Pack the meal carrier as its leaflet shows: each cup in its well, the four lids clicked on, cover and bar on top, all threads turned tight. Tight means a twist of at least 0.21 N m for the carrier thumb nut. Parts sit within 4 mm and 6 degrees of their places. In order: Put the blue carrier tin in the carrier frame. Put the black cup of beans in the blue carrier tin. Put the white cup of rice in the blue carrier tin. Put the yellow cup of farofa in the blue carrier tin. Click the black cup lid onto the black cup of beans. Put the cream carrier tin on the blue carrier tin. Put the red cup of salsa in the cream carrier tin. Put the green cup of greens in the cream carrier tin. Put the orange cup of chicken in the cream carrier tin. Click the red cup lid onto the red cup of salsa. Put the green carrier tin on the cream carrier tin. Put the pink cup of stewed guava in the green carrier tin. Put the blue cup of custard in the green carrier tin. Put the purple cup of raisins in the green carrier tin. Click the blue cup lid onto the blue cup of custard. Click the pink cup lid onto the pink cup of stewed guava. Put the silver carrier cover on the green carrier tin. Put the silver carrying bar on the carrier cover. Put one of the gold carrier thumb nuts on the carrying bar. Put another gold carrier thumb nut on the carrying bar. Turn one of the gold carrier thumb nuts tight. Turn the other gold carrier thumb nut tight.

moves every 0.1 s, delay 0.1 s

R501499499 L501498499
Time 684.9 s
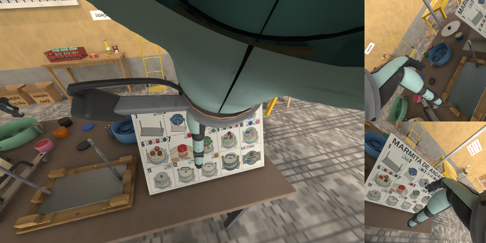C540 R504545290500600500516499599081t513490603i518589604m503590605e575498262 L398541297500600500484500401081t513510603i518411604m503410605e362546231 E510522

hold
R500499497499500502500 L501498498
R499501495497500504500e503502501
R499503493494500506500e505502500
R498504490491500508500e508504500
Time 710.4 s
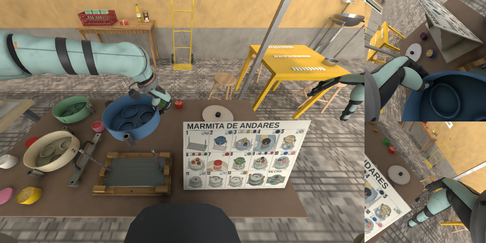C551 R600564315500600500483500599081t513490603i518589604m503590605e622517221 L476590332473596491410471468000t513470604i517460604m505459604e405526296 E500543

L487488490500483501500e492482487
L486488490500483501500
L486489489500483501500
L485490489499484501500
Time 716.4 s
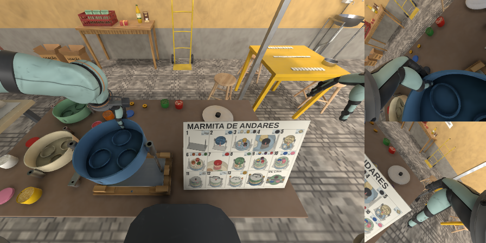C551 R600564315500600500483500599081t513490603i518589604m503590605e622518221 L445591319500595469512469406000t512470604i517460604m504459604e389512275 E500543

L500502499
L499506499499500501500
L499508499
L500509499
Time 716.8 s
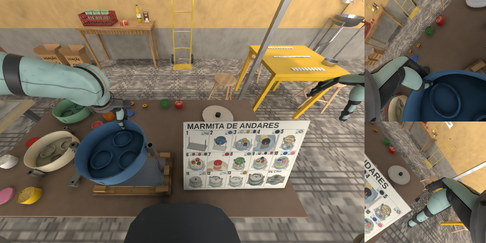C551 R600564315500600500483500599081t513490603i518589604m503590605e622518221 L445594319499595469512469406000t512470604i517460604m504459604e389513276 E500543

L500510498499499500500
L499509498
L499508499499500500500
L500507499
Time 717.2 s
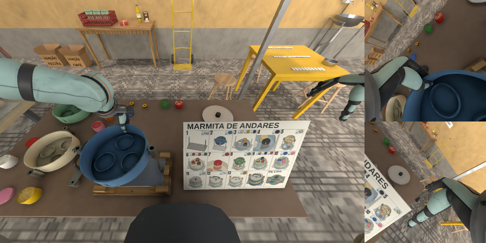C551 R600564315500600500483500599081t513490603i518589604m503590605e622518221 L445599319500595469513469406000t512470604i517460604m504459604e390515278 E500543

L500507499
L499505499
L499503499
hold
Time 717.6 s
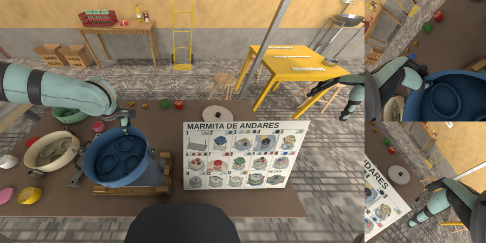C551 R600564315500600500483500599081t513490603i518589604m503590605e622518221 L445602319499595469513469406000t512470604i517460604m504459604e390516280 E500543

hold
Lt501477490i499518490
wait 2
L500502499
L500506498
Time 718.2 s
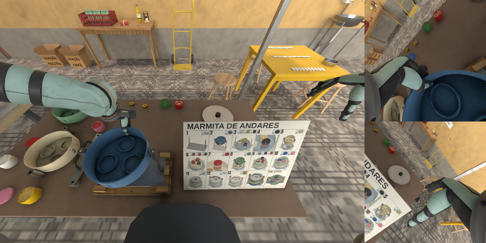C551 R600564315500600500483500599081t513490603i518589604m503590605e622518221 L445603319499595469513469406000t512470604i517460604m504459604e390517280 E500543

L499513498
L499519499
L499524499
L499526499
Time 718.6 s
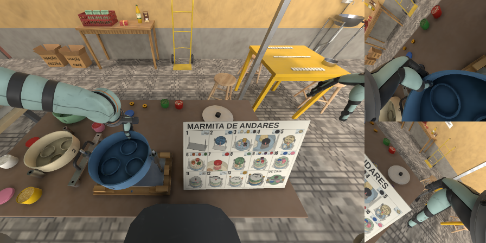C551 R600564315500600500483500599081t513490603i518589604m503590605e622518221 L445610319499595468513469406000t512471604i517461604m504460604e391520283 E500543

L499527499
L499526499
L499526499e506517512
L499526498e505515511
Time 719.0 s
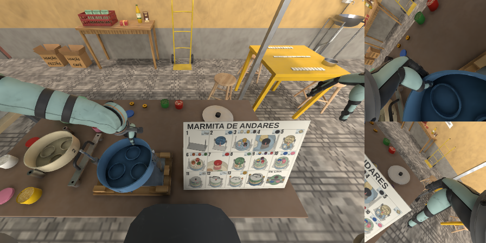C551 R600564315500600500483500599081t513490603i518589604m503590605e622518221 L445623319499595468513469406000t512471604i517461604m504460604e393527288 E500543

L499525498e505517509
L499524499e504519509
L499520499e503516507
L499514499e503512505
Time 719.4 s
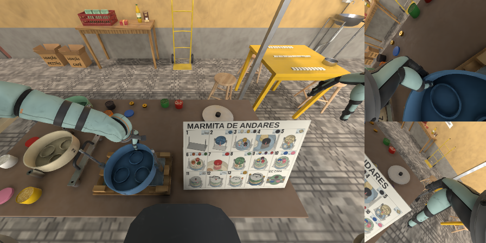C551 R600564315500600500483500599081t513490603i518589604m503590605e622517221 L445634319499595468513469406000t512471604i517461604m504460604e395534293 E500543

L499509499e502508503
L499505499e501504502
L499502499e500502501
L500500499499500499500e501500501
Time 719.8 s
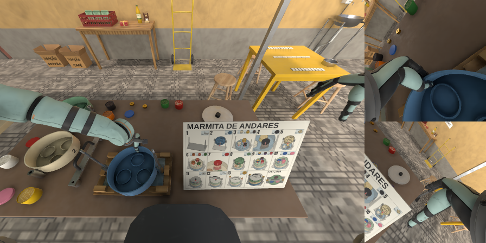C551 R600564315500600500483500599081t513490603i518589604m503590605e622517221 L445639319499595469513469406000t512471604i517461604m504460604e396539295 E500543

Lt501476489i499518489m500508495
hold
R500497498 L499498499500500500500t501481492i499514492m500506496
R500492499 Lt500493498i500505498m500502499
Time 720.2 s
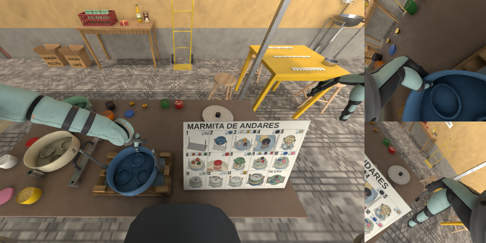C551 R600564315500600500483500599081t513490603i518589604m503590605e622518221 L445639319500595468513469406000t512471604i517461604m504460604e396539294 E500543

R499484499 Lt500501500i500499500m500499500
R500471499 L500498499t500501500i500499500m500498500
R501459499 Lt500501500i500498500m500498500
R501455499 Lt500502500i500498500m500497500
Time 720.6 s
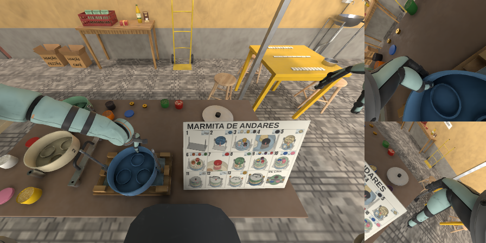C551 R600555315500600500483500599081t513490603i518589604m503590605e622517221 L445639319500595469513469406002t512473604i517459604m504459604e396539294 E500543

R501457499 L499497499t500505500i500492500m500492501
R500468499 L499493499t500510500i500483501m500488501
R500479499 L500487498t500514500i500481501m500485501
R500489498 L500475498t500516500i500479501m500484501
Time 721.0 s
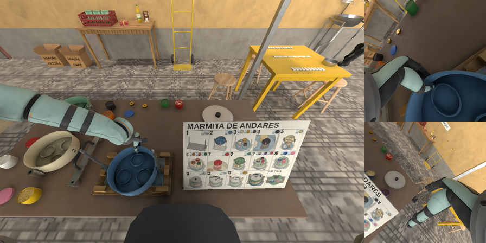C551 R601539316500600500483500599081t513490603i518589604m503590605e623518225 L445637319500595468513469406019t512480604i517448605m504449604e396538294 E500543

L499462499t500518500i500480500m499482501
L499454499t500516500i500482500m499481501
L500451499t500510500m499484500
R499499499 L500449499t501503500
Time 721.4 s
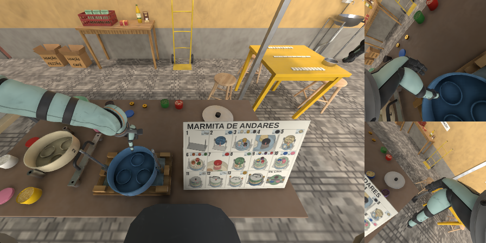C551 R601537315500600500483500599081t513490603i518589604m503590605e623519226 L445620319500595469513469406061t512500605i517424606m503427606e393528289 E500543

L500449499
L500453499
L500459499
L499469499e500485488
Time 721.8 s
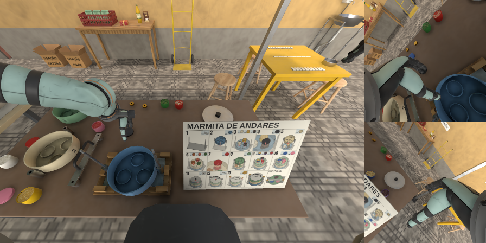C551 R601538316500600500483500599081t513490603i518589604m503590605e623519226 L445600319500595469513469406067t513501605i517421605m503421605e390517279 E500543

L499481499
L500490500
hold
hold
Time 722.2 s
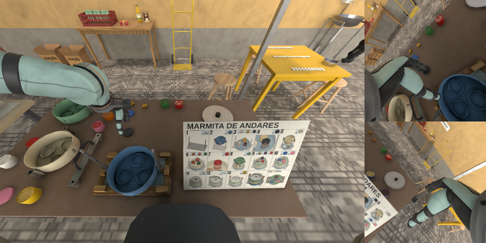C551 R601538316500600500483500599081t513490603i518589604m503590605e623519227 L445593319500595468513469406067t513501605i517421605m503421605e389512276 E500543

hold
hold
L499499498
R499498498
R498498499
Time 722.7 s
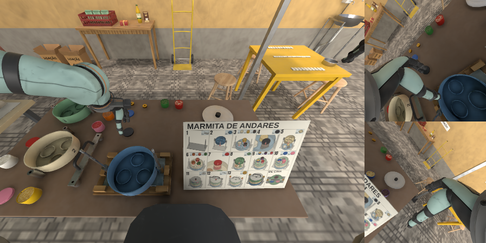C551 R601538316500600500483500599081t513490603i518589604m503590605e623519226 L445593319500595468513468406067t513501605i517421605m503421605e389512275 E500543

hold
hold
hold
B500504500
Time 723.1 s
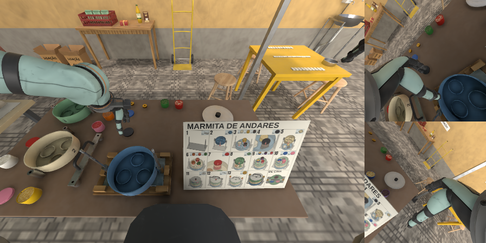C551 R600538316500600500483500599081t513490603i518589604m503590605e624519227 L445593319500595468513468406067t513501605i517421605m503421605e389512275 E500543

B500515500
B500530500
B500542501
B500551501
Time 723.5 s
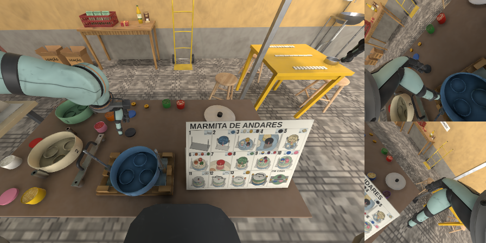C551 R599538316499600500483500599081t513490603i518589604m503590605e620519227 L444592319499595468513469406067t513501605i517421605m503421605e385512275 E500543

B500555501
B500552501
B500544501
R507501498 B500532500
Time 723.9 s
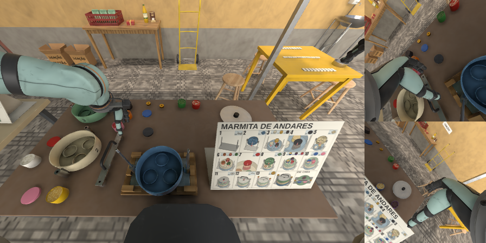C551 R601537316501600500483500599081t513490603i518589604m503590605e626519227 L445593319500595468513468406067t513501605i517421605m503421605e391512275 E500543

B500517500
hold
hold
hold
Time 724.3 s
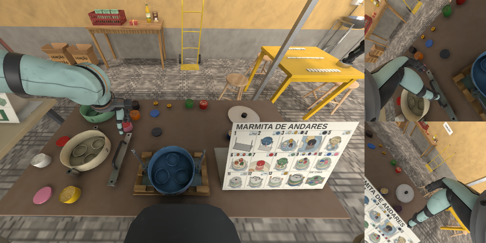C551 R601537316501600500483500599081t513490603i518589604m503590605e625519226 L446593319500595468513468406067t513501605i517421605m503421605e392512276 E500543

hold
hold
R496498499 L496500499
R499504500e498502501 L499505499e498510503
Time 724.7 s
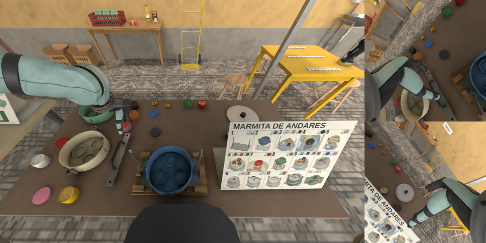C551 R600538316500600500483500599081t513490603i518589604m503590605e623519227 L445593319500595468513469406067t513501605i517421605m503421605e389512275 E500543

R501513500e495506500 L501512500e494523506
R501520501499500500500e493510499 L501520500499500500500e492532507
R500524501e492512498 L500525500e492535508
R498524500e492514497 L499525500e493535508
